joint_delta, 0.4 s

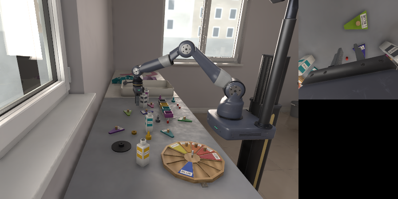R joints 20 58 53 1 67 -27, 626 -202 97, 2 1 -100, 11 -99 0, 37. Torso joints 501. Base. Camera 678 1009 531, -11 -94 -32, -99 10 3

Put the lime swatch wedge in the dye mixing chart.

R518653236493615617500
